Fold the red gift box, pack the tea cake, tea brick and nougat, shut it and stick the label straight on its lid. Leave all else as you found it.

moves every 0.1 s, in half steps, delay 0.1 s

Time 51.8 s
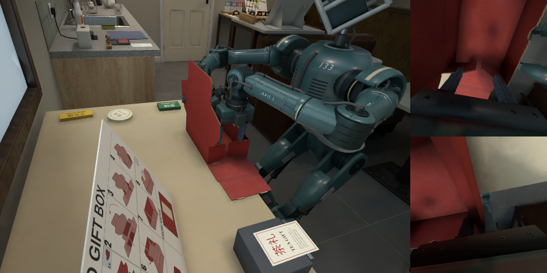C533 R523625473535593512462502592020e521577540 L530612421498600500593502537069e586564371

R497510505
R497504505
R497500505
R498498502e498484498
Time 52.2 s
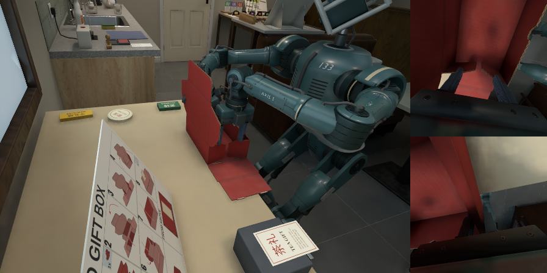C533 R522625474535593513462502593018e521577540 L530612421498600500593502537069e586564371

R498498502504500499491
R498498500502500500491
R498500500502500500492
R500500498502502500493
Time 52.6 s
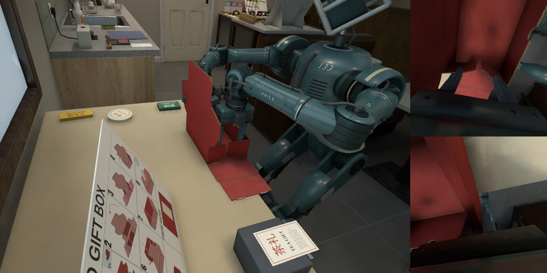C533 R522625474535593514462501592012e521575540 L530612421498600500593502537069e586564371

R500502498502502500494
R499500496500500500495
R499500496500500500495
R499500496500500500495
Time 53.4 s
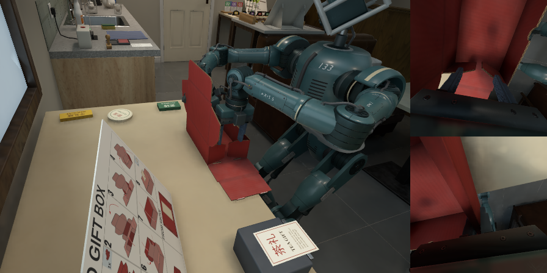C533 R522625475534593515462499593009e521575540 L530612421498600500593502537069e586564371

R499546494
R501554496498502498507
R503542495
hold
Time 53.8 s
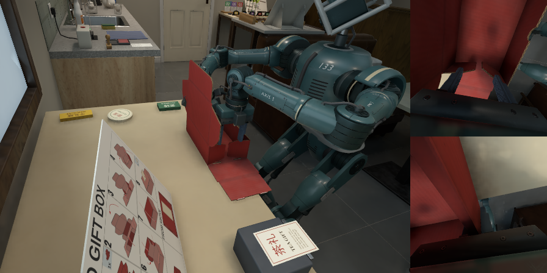C533 R521629474532594514462499593010e521577540 L530612421498600500593502537069e586564371

R506530499
hold
R506526499502500491490 L501518496
R504518499 L504510489
R502508500 L508498480501498496492e512490489
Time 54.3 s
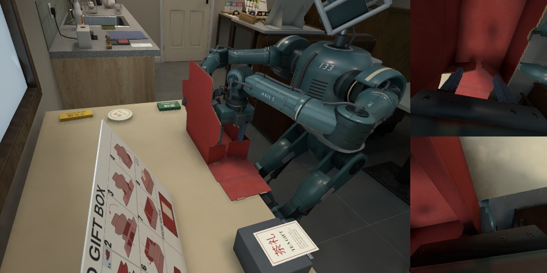C533 R521630474531594513462500593009e521577540 L530612421498600500593501537068e586564371

R502506500 L511470477503490495500
L510442481509482496483
L516450480517468494500
L525476472523454493484
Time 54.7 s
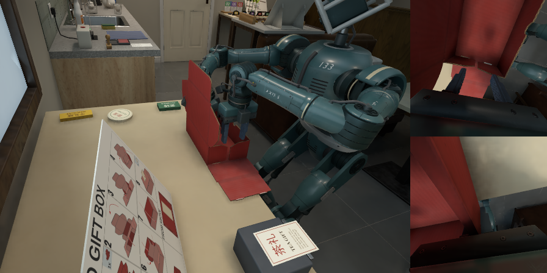C533 R521629474532594513462500593009e521576540 L532606417501600503590498544052e590561369

L529494465527446492500
L531500464528442490489
L531502464530442489500
L531504462530442489492e578516462
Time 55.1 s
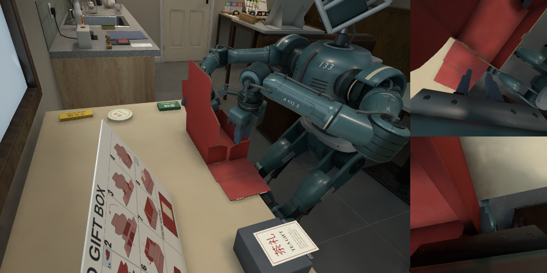C533 R521629474532594513462500593009e521576540 L539602410501597526563479575027e605565358

L533506464530442489500e582514465
L533506464531442491493e587514468
R502508502502500491500 L535508464531442491500
L537510463530442489497
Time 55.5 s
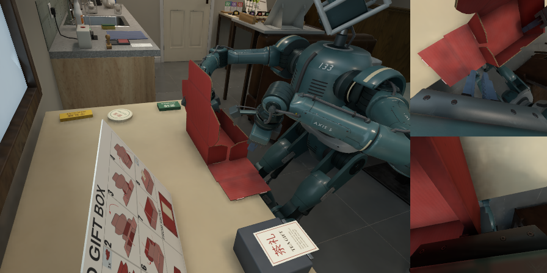C533 R521629474532594513462500593009e521577540 L546603402492588546524457587012e623568352

L537514465530444489500
L537516465531444491500
L537522465536446496500
L533526466537452500500
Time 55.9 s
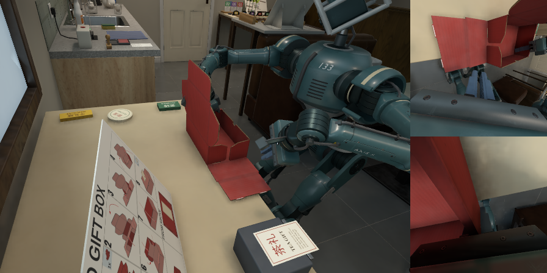C533 R521629474532594513463500593009e521577540 L554605395477579557489439579008e639570350

L521520477523472501500
L507508492508492500503e522506505
L498502500502500500503e500512502
L498502500500500500503e498514502
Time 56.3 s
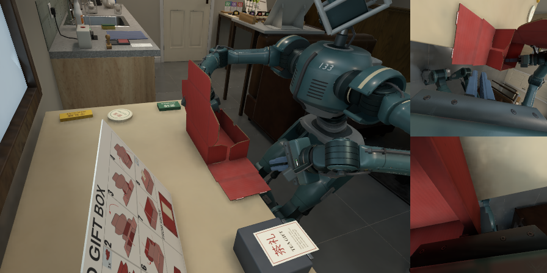C533 R521629474532594513463500593009e521577540 L558609391463568564473426562008e654571351

L498500500500500500496e498514502
Le500516502
Le500518502
L500502498e500518502
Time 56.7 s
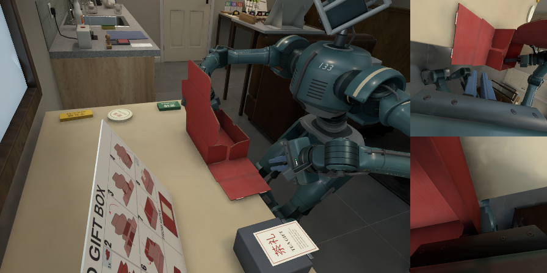C533 R521629474532594513462500593009e521577540 L558609391463567564473426562003e654575352

Le498520502
L498502500e498522502
Le497526503
Le499532504
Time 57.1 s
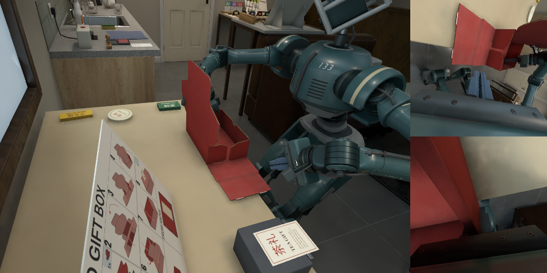C533 R521629474532594513463500593009e521577540 L558609391463567564473426562003e653580352

Le493534506
Le493538508
Le492544510
Le489550513
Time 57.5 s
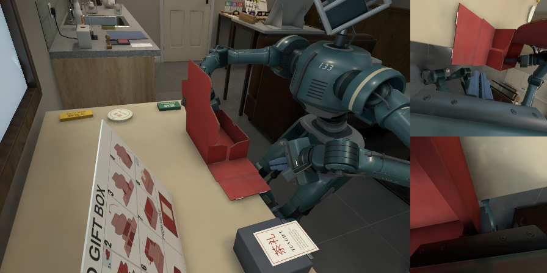C533 R521629474532594513462500593009e521577540 L558609391463567564473426562003e653585353

Le485556516
Le480560519
Le475564524
L503506497504496501495e490562529
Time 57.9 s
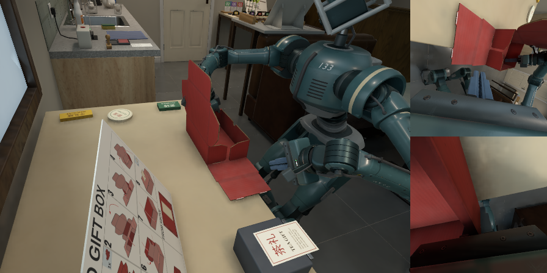C533 R521629474532594513463500593009e521577540 L558609391463567564473426562003e648601358

L512522489520486508500e528568541
L520536479534478513500e554580560
L525546474544476521500e562586578
L526554472547478528500e556586594
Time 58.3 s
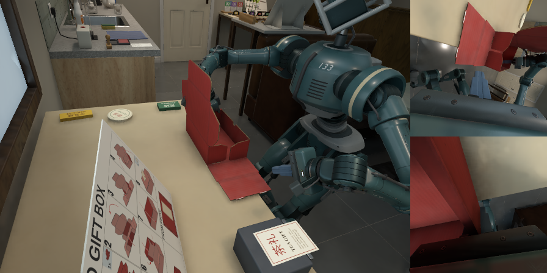C533 R521629474532594513463500593009e521577540 L561613388454556569473417549000e654612366

L525562472549480536500e539582604
L521566475549482538500
L509576486548484539500
L493584497543484538500
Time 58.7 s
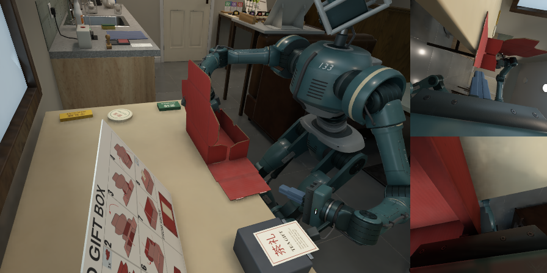C533 R521629474532594513463500593009e521577540 L567625382434515573491401512000e662629387

L487564505528488526500
L493528504510494510500
hold
hold
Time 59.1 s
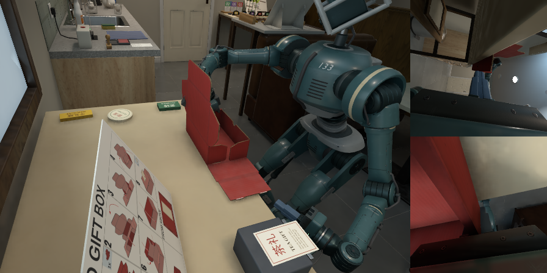C533 R521629474532594513462500593009e521577540 L566638382427486567510401491000e657638399

L498500498500500500500
hold
L493498504
L476496520
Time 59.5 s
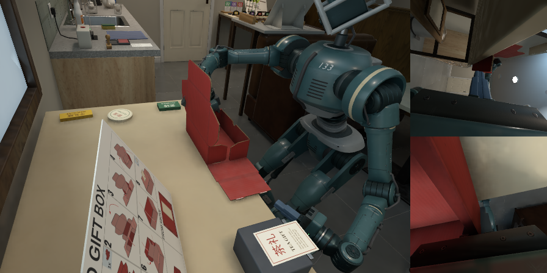C533 R521629474532594513463500593009e521577540 L565638382427486567511401491000e657638399

L460494531
L455494537
L460484531497500497500
L476452520489500488500
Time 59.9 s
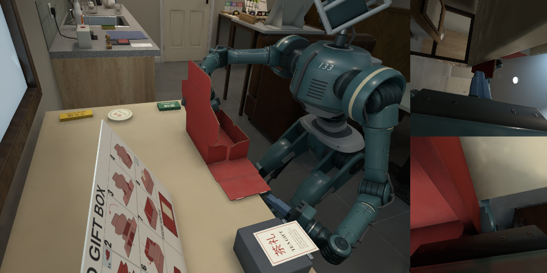C533 R521629474532594513462500593009e521577540 L558636387428486567511401491000e654639401

L490422510482504482510
L493410516478510476507
L489414525476518477519
L485428534477524480500
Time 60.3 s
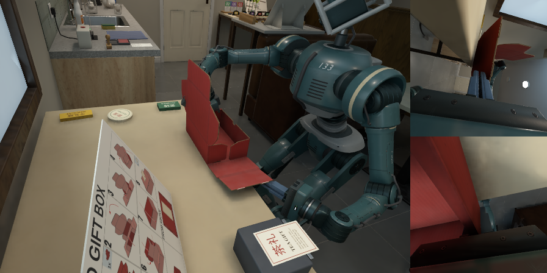C533 R521629474532594513462500593009e521577540 L555620392430506572496400504004e655633389

L484442540480528482528
L483456545480526484500
L480464549481526488526
L474472559479524488500
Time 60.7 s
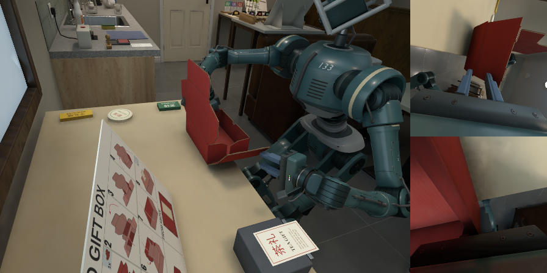C533 R521629474533594512463501593009e521577540 L551608401448527581485404523039e644624375

L470480568477522487516
L466496577472518486500
L465508582468514485503
L469518572463510480500
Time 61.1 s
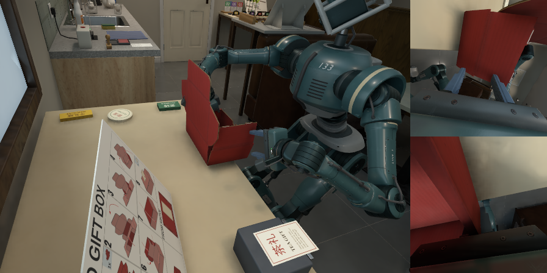C533 R521629474532594513463500593009e521577540 L546605414462544581482410540059e631620371

L475522555457506475500
L483518533455504471500
L489514517454504469500
L493514508454506467500e415436505
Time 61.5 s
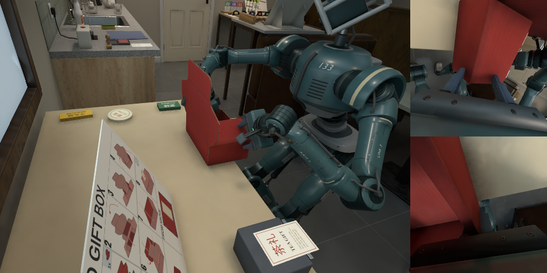C533 R521629474532594513462500593009e521577540 L541609426477572565470431566062e612611370

L497516505453506465495e422418499
L498516502453506463500e427408502
L500516502455508465495e427406514
L500516502455512465500e430408526
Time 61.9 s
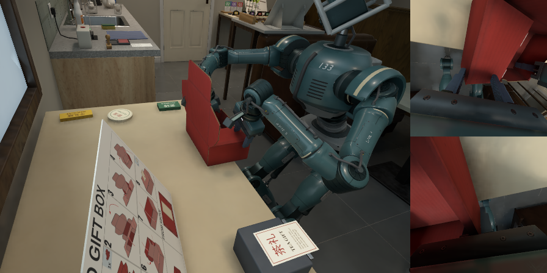C533 R521629474532594513462500593009e521577540 L540612428501593536460468586057e595595370

L500514500461510470500e443422529
L500508500478506482500e469456519
hold
hold
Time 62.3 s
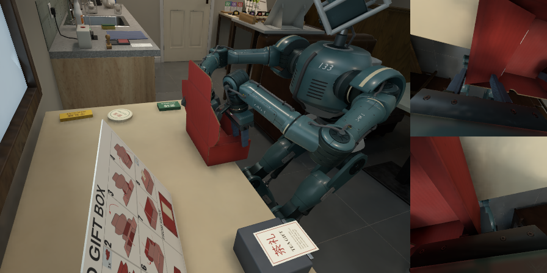C533 R521629474531594513462499593009e521577540 L540614428522597509462500593054e584579375

L502516500502500498497e502498498
L502530498503502493493e503492495
L503536493504502491500e503492495
L502534491504500491484e503492495
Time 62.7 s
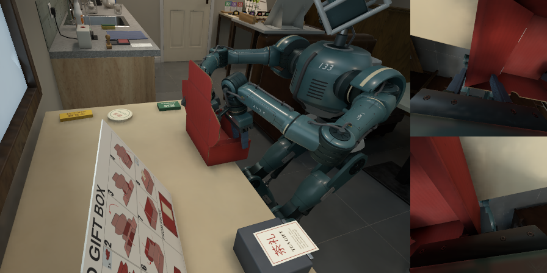C533 R521629474531594513462499593009e521577540 L541618427526596510463500593054e584578374

L504532489504500491500e501486496
L504528489502500491476e501484496
L502522491502500491500
L501516496502500491492
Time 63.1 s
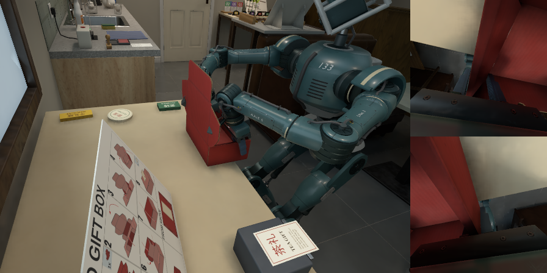C533 R521629474531594513462499593009e521577540 L542623425532594512463500593031e584576374

L498510500503500495500
L498508500502500498490
L500504498500500500490
L501502494500500500490
